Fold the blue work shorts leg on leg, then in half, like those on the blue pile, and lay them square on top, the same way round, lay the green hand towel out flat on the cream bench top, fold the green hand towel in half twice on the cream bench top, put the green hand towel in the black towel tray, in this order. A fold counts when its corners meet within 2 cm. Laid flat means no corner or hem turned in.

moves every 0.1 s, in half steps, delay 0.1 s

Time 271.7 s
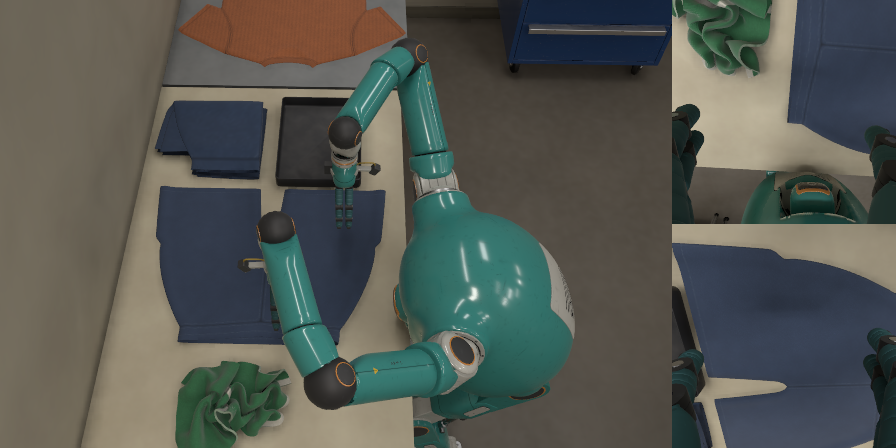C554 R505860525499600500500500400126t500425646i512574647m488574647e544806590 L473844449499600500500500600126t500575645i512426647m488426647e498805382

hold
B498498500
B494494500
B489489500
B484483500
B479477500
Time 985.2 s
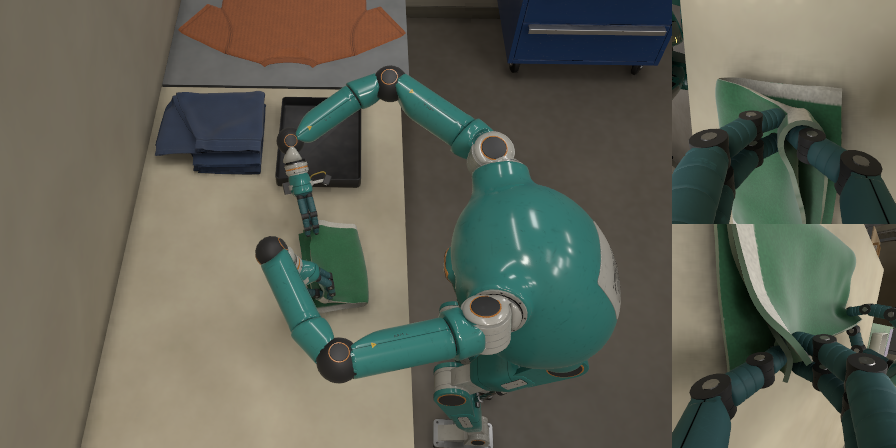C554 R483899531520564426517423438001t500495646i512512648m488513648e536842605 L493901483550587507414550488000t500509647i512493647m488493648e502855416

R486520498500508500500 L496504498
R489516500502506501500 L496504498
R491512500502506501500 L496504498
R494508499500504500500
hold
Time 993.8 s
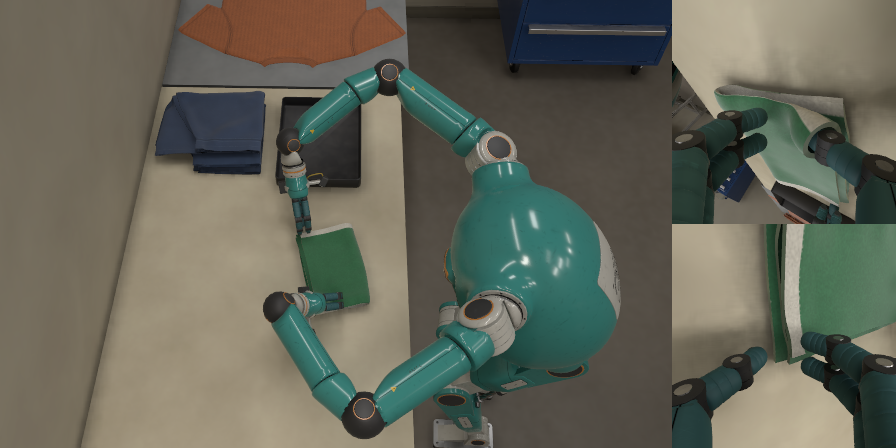C554 R478903536510586451518450415026t500478645i512521646m488521647e534831599 L495902477544575549411543513026t500522646i512479646m488479646e515863389

hold
hold
L496500498498500499500
L494500499494500499500
L488500501491500500500
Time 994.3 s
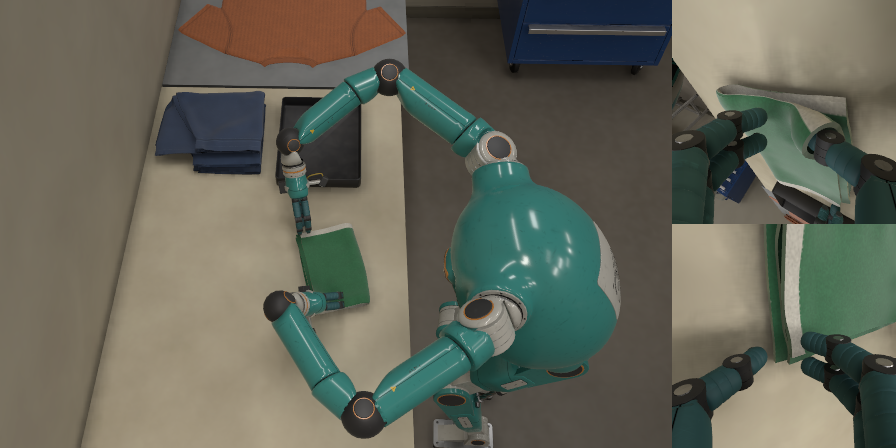C554 R478903536510586451518450415026t500478645i512521646m488521647e534831599 L495902477544575549411544513026t500522646i512479647m488479647e515863390

L486500502487500499500e486490520
L483502503486500498500e481484529
L479500502484500497500e479486532
L479500502481500498500
R500498500 L479498502478500499500
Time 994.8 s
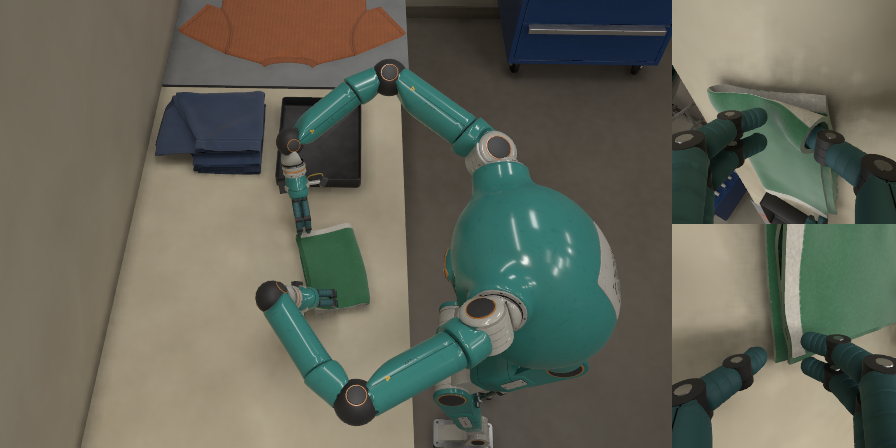C554 R478903536510586451518450415026t500478645i512521646m488521647e534831599 L491902478545580540412547507026t500522646i512479647m488479647e510860396

L479498502479500497500
L479498502481500498500
L481498503483500499500
L486498502486500498500
L489498500487500499500
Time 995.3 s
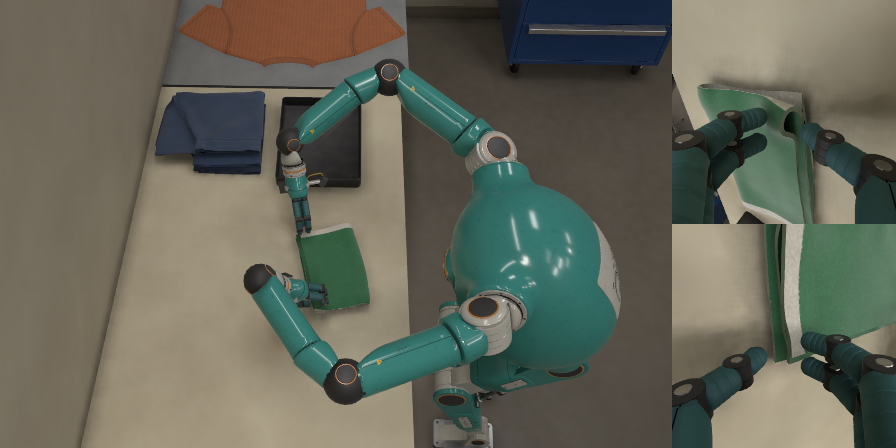C554 R478902536510587451518450415026t500478645i512521646m488521647e534830599 L485902478547585525413549499026t500522646i512479647m488479647e505857406

L491498500491500500500
hold
hold
hold
L499498502497500503500
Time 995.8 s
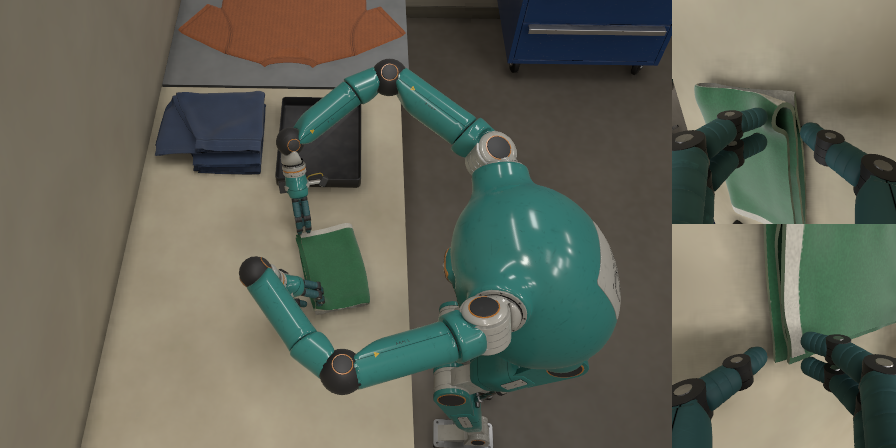C554 R478902536510586451518450415026t500478645i512521646m488521647e534831599 L484901478548586519413549495026t500522646i512479647m488479647e504857410

L498496504495500506500
L499496506495500511500
L499496506493500515500
L499494506490500517500
L497494507489498519500
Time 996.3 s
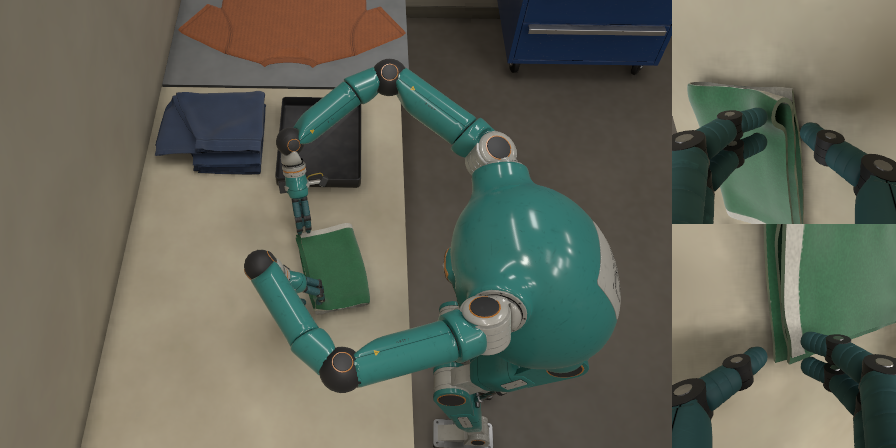C554 R478902536510586451518450415026t500478645i512521646m488521647e534831599 L483901479542589516410544493026t500522646i512479647m488479647e504854410

L498496505488498521500
L500498504488498521500
L500498504488498521500
L501500503489500519500
L501506498492500512500e502486501
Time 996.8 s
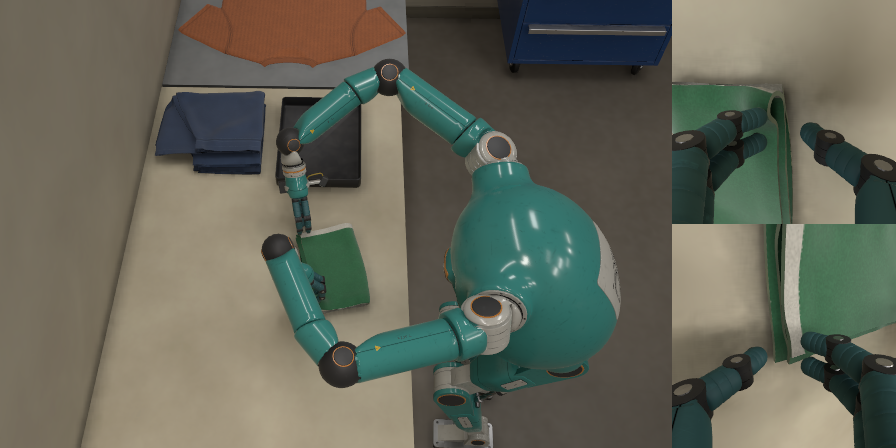C554 R478902536510586451518450415026t500478645i512521646m488521647e534831599 L483900480522597505403523488026t500522646i512479647m488479647e504850411

L500512496
L501516494
L501518494
L500512496
L502510496
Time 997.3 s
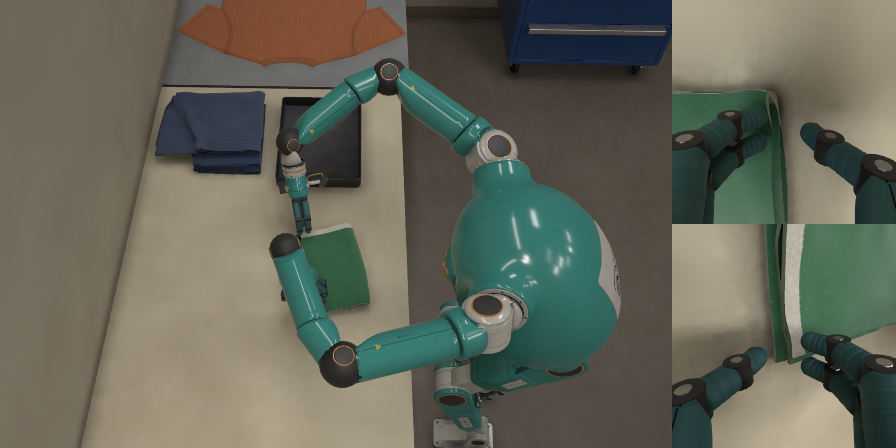C554 R478903536510586451518450415026t500478645i512521646m488521647e534830598 L483903479517598502402517487026t500522646i512479647m488479647e504849411

L502508496
L502506496
hold
hold
hold
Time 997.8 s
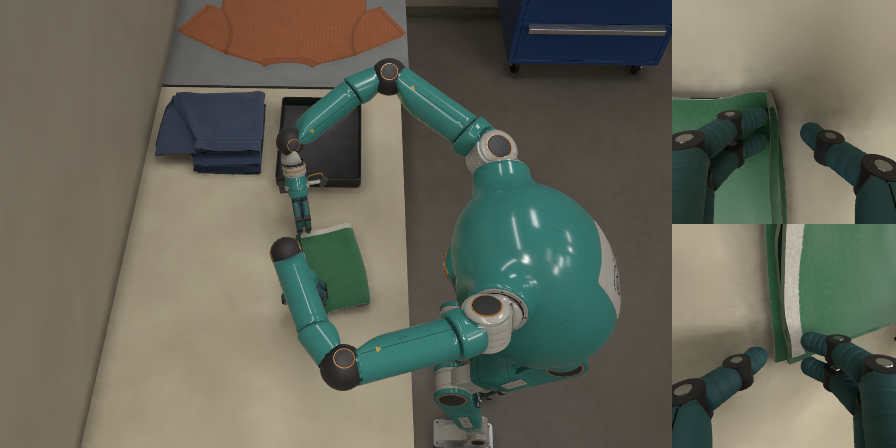C554 R478902536510586451518450415026t500478645i512521646m488521647e534830598 L483905478517598502402517487026t500522646i512479647m488479647e504850410

hold
L500502500
L500506500
L500506500
L502506501
hold
L500506500
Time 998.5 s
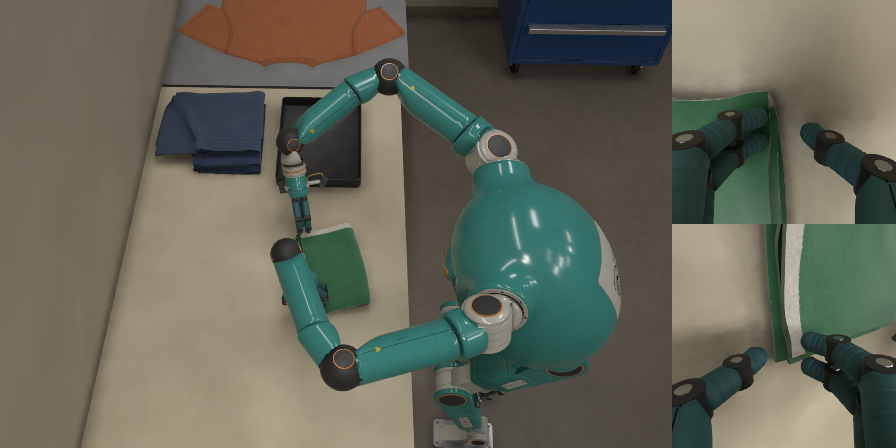C554 R478902536510586451518450415026t500478645i512521646m488521647e534830598 L483906478517598502402517487026t500522646i512479647m488479646e504851410

hold
L500504500
hold
hold
L500494500
L498488499
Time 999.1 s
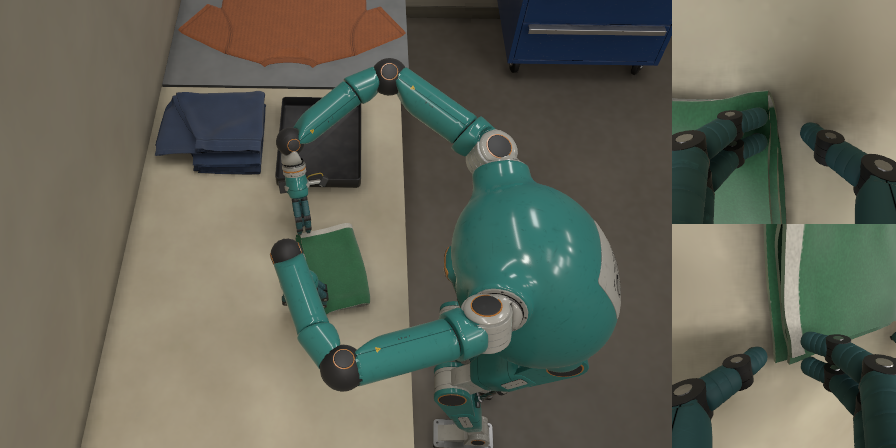C554 R478902536510586451518450415026t500478645i512521646m488521647e534830598 L483906478518598502402518487026t500522646i512479647m488479646e504851410

L496482500501500498500
L492476503501500492500
L487472509502500486500
L481474518503500479500
L479482523503500479500
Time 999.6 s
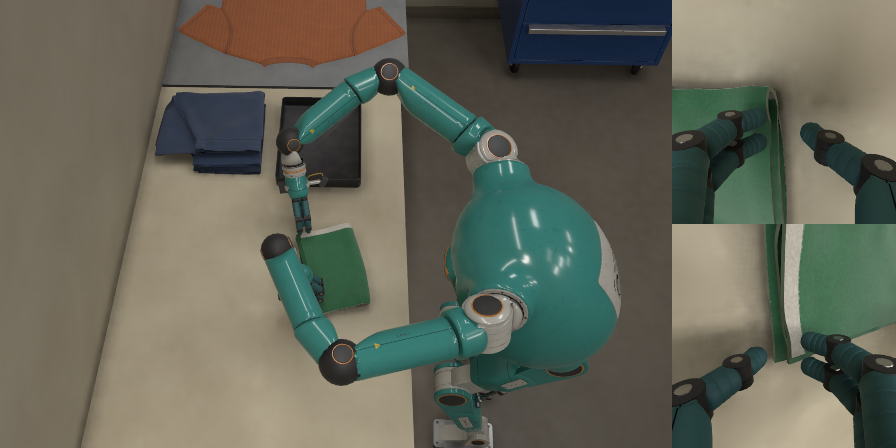C554 R478902536510587451518450415026t500478645i512521646m488521647e534830598 L481900480525597503404525487026t500522646i512479647m488479647e503850412

L479488521503500484500
L484494517500500489500
L490496513501500494500
hold
L499500502
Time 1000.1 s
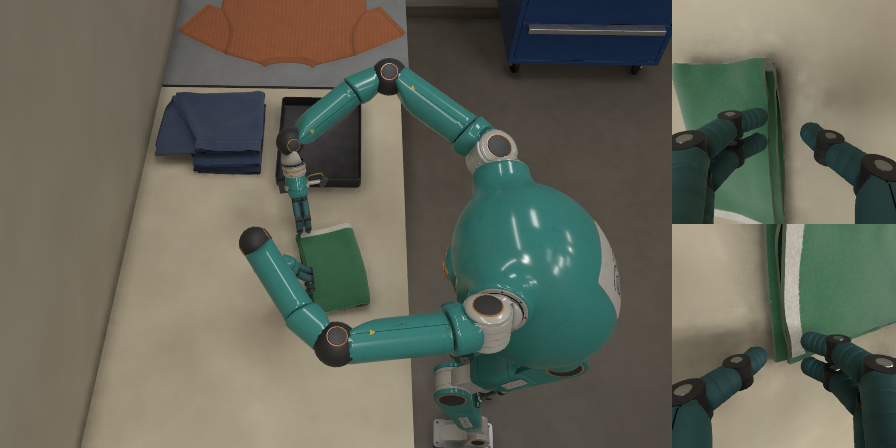C554 R478902536510587451518450415026t500478645i512521646m488521647e534830598 L477898484537593505408537488026t500522646i512479647m488479647e501851423

L498502499500500500500
hold
L500500500
Rt500496500i500504500m500504500
R503502499502500501500t500491500i500509500m500509500
R504504495504500500500t500491500m500509500
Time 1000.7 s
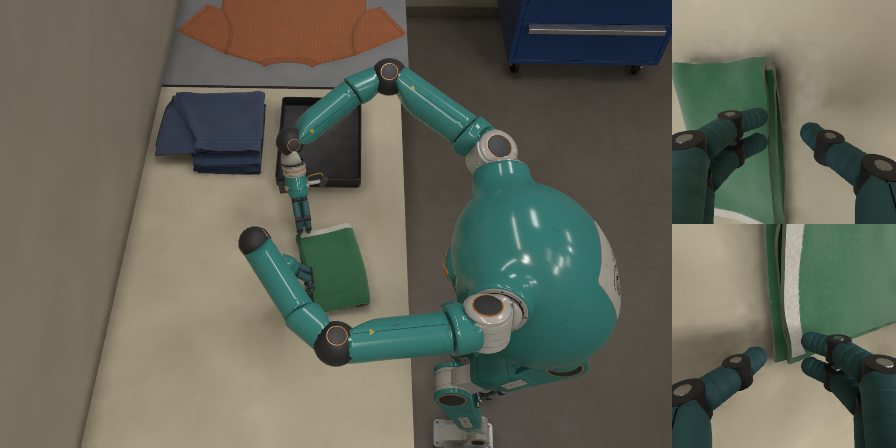C554 R478902536510587451518450415029t500476645i512523646m488523647e534830598 L477898484537593505408537488026t500522646i512479647m488479647e501851423

R506504492506500501500
R507506490508500501500
R508508488508500501500
R507510485508500501500
R504508482508500501500
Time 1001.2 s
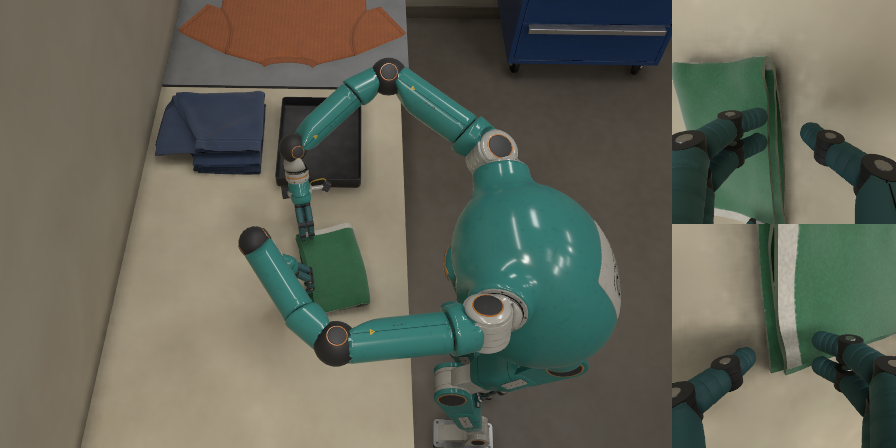C554 R479904533509590457518456412044t500468645i512530646m488530647e534828597 L477898484537593505408537488026t500522646i512479647m488479647e501851423

R503506479
R502504486498500499500
R501502494490500498500
R501498498482500496500
R500494500477500496500
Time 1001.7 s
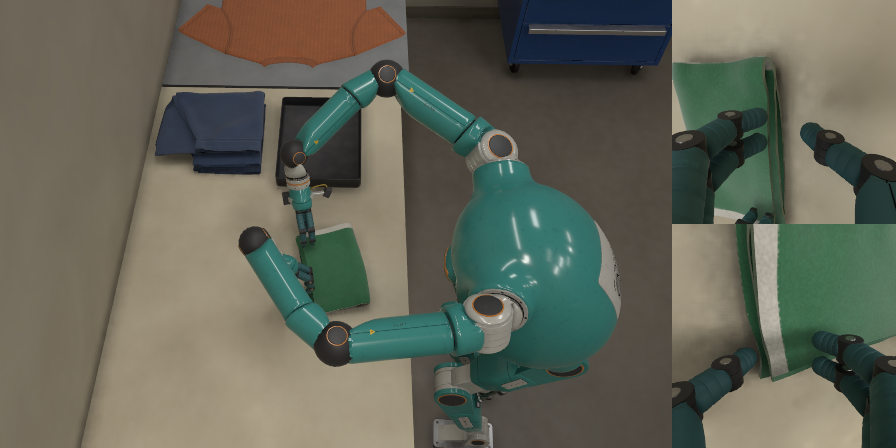C554 R480905530510589455518454413044t500469645i512530646m488530647e532828595 L477898484537593505408537488026t500522646i512479647m488479647e501851423

R498492504477502496500
R498490504478502495500
R499490502478500495500
R499492502480500495500
R498494504479500497500
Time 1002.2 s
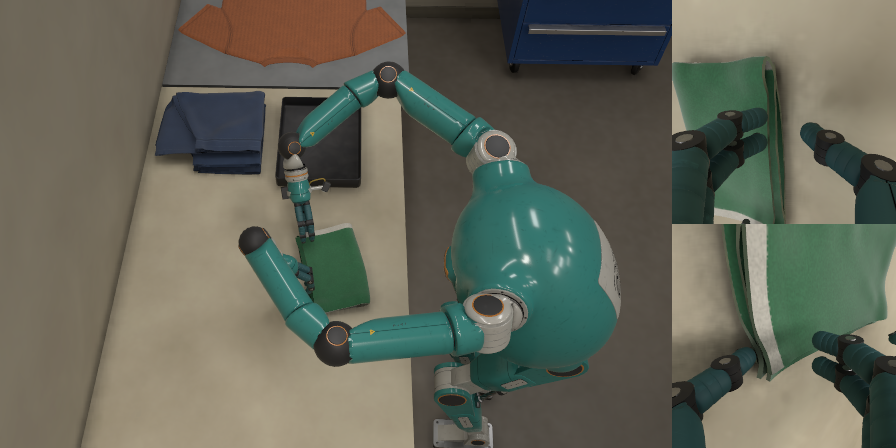C554 R480902530513577438515437424045t500469645i512530646m488530647e534834600 L477898484537593505408537488026t500522646i512479647m488479647e501851423

R498492504477500496500
R499492502478500495500
R499494502480500495500
R499496502482500496500
R500496504484500497500
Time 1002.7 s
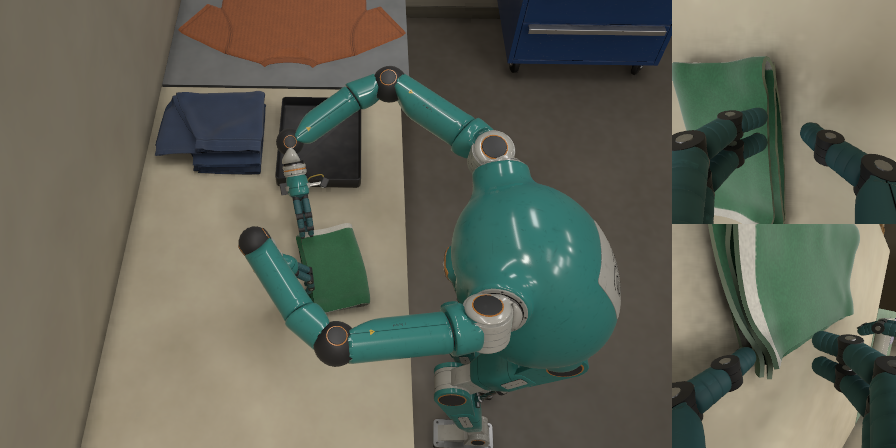C554 R480900530516563424513423438045t500469645i512530646m488530647e536842604 L477898484537593505408537488026t500522646i512479647m488479647e501851423

R501496503486500496500
R499496502490500498500
hold
hold
R501500498504500502500
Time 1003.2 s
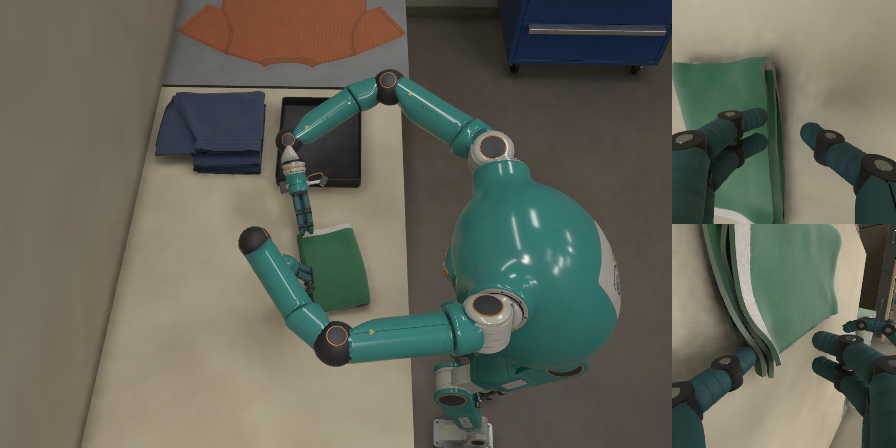C554 R480899531517556419511417445045t500469645i512530646m488530647e536845605 L477898484537593505408537488026t500522646i512479647m488479647e501851423

R501502498508500501500
R500504496513500501500
R500506496516500503500
R500506496522500505500
R502508496524500506500
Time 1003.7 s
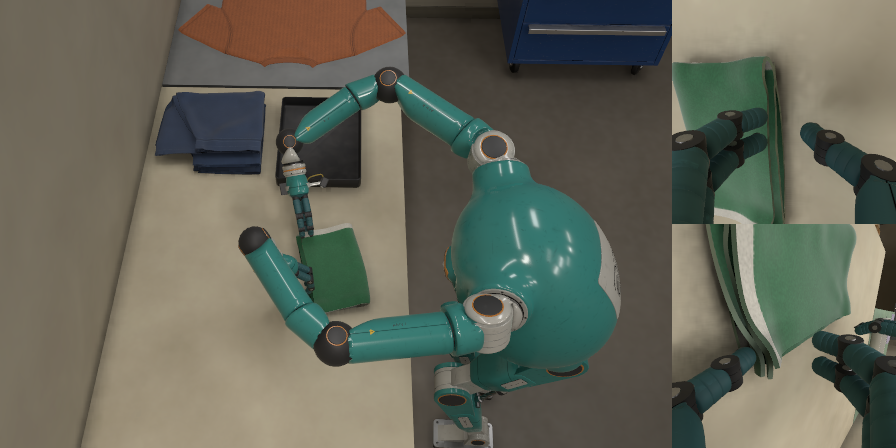C554 R480900530516565425513424437045t500469645i512530646m488530647e535842604 L477898484537593505408537488026t500522646i512479647m488479647e501851423

R501506494524500506500
R502508496524500504500
R501510498526500505500
R501510498526500505500
R501510498524500506500e494464475
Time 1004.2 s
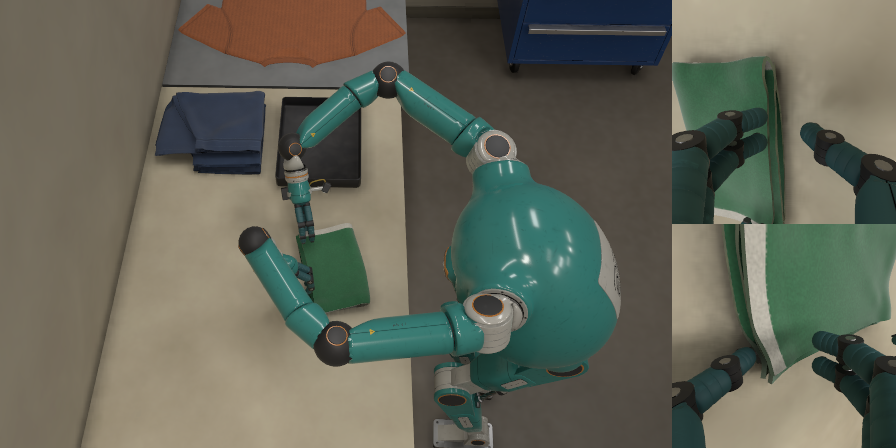C554 R480903530512581443516442420045t500469645i512530646m488530647e534834600 L477898484537593505408537488026t500522646i512479647m488479647e501851423

R500510500524500506500e493464473
R500506504520500505500e494476480
R500504511516500503500
R498500514511500500500
R498498514504500500500
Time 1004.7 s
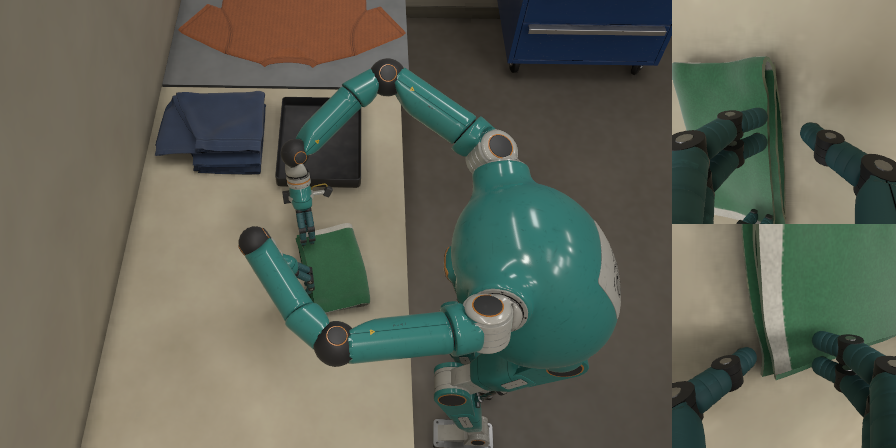C554 R480905531508591459518458411044t500469645i512530646m488530647e533827595 L477898484537593505408537488026t500522646i512479647m488479647e501851423

R498498510502500501500
R499498508
hold
hold
hold
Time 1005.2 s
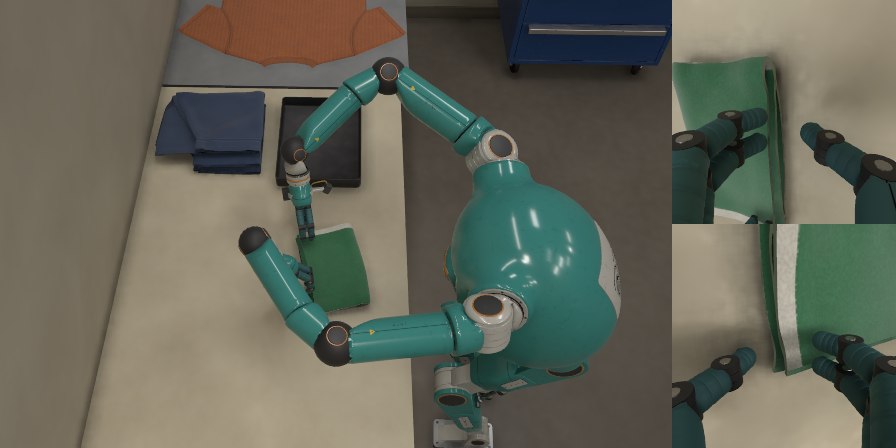C554 R479905533508591460518459411044t500469645i512530646m488530647e533826595 L477898484537593505408537488026t500522646i512479647m488479647e501851423

R499498502502500501500
R497496503506500501500
R495494506508500501500
R494492508512498503500
R492494512516498503500
R492494512521500503500
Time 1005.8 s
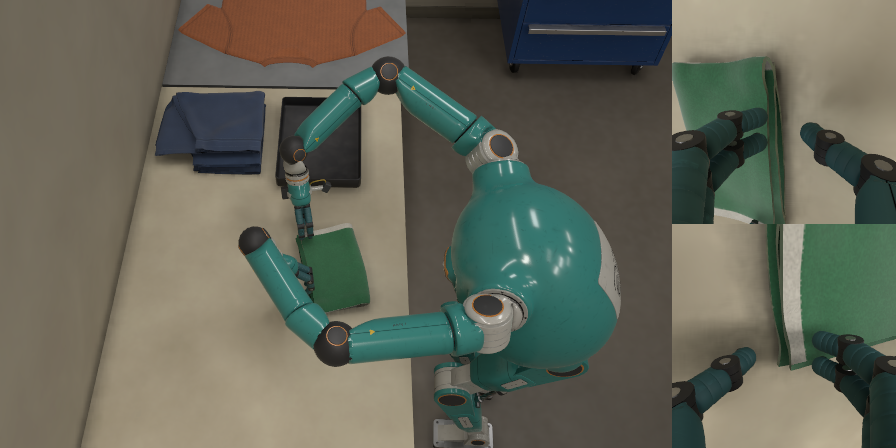C554 R478904535507594466519465408044t500469645i512530646m488530647e533824593 L477898484537593505408537488026t500522646i512479647m488479647e501851423

R496498509524500504500
R499502506524500504500
R499506502518500504500
R499508502510500502500
R499510502
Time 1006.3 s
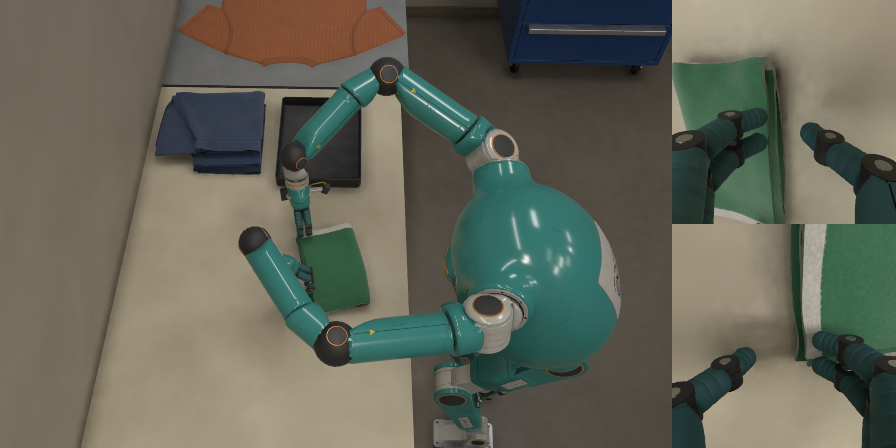C554 R477904537503599485520484403044t500469645i512530646m488530647e532819587 L477898484537593505408537488026t500522646i512479647m488479647e501851423

R499508502
hold
R500502500
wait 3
R500502500
R500504500
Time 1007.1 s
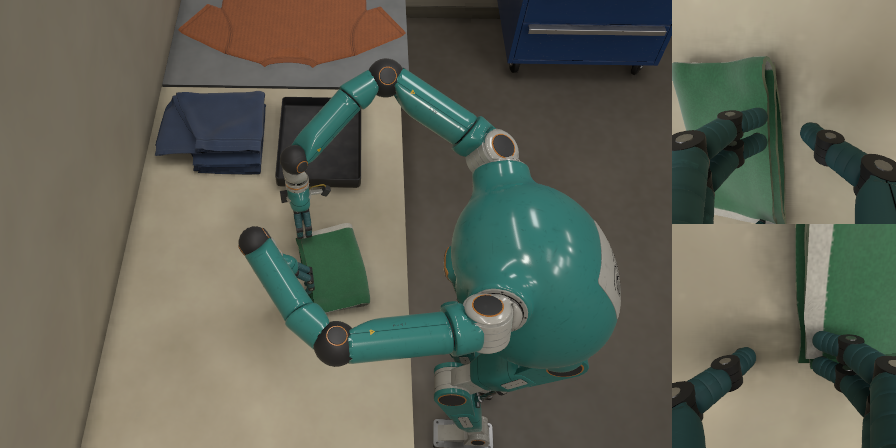C554 R477905538503599486520486403045t500469645i512531646m488531647e531819586 L477898484537593505408537488026t500522646i512479647m488479647e501851423

R500504500
R501504498
R501504498
R500504500
hold
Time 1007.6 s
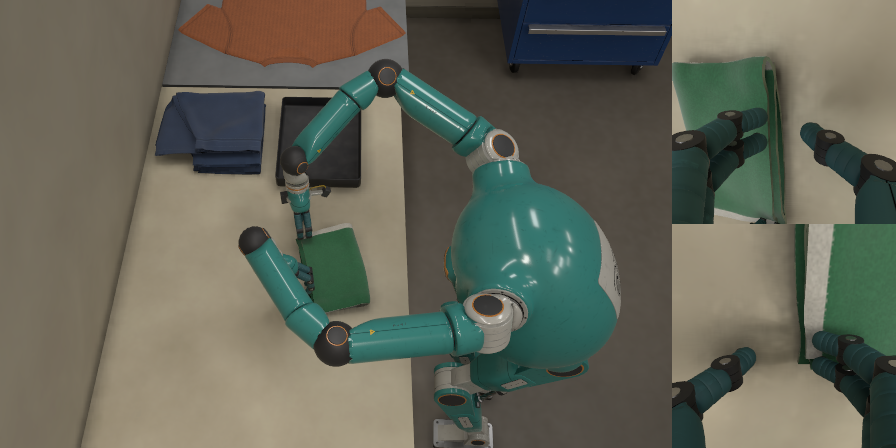C554 R477906537503599486520486403044t500469645i512530646m488530647e531819586 L477898484537593505408537488026t500522646i512479647m488479647e501851423

R500504500
hold
Ri500501501
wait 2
R500494500
R500488500
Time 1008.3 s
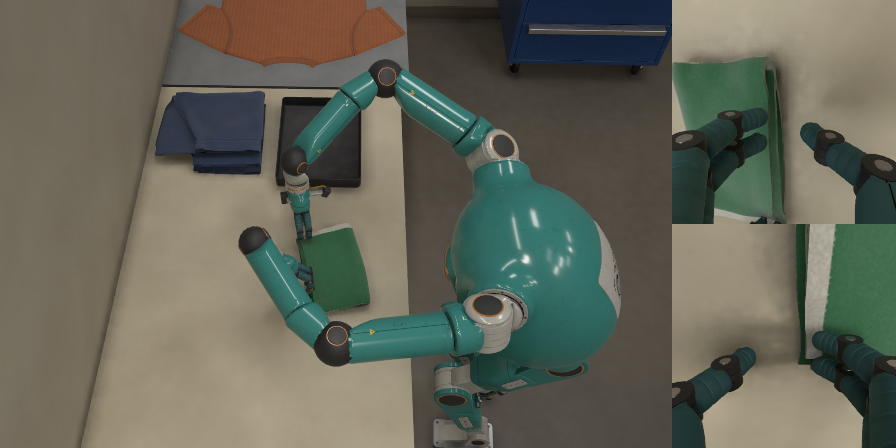C554 R477906538503599486520486403044t500469645i512530647m488530647e531820586 L477898484537593505408537488026t500522646i512479647m488479647e501851423

R500480500
R499472502496498498500
R493466510488494497500
R487468518482494496500i500500499
R486474522482494496500
